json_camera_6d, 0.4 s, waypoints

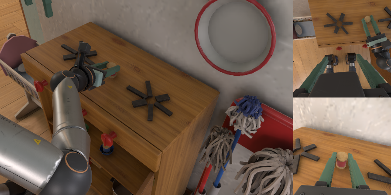R -113 -98 862, 39 -29 88, 90 34 -28, 30. L -287 -243 718, -6 71 71, 77 49 -42, 80. Camera 1283, 6 -71 -71
{"right": {"position": [-0.113, -0.098, 0.862], "rotation": [0.218, -0.893, -0.393, 0.897, 0.342, -0.281], "gripper": 0.030}, "left": {"position": [-0.287, -0.243, 0.718], "rotation": [0.639, -0.514, 0.571, 0.766, 0.487, -0.419], "gripper": 0.080}}

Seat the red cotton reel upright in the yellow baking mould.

{"right": {"position": [-0.114, -0.108, 0.827], "rotation": [0.209, -0.897, -0.390, 0.908, 0.326, -0.264], "gripper": 0.000}, "left": {"position": [-0.287, -0.246, 0.715], "rotation": [0.639, -0.515, 0.571, 0.766, 0.487, -0.419], "gripper": 0.080}}
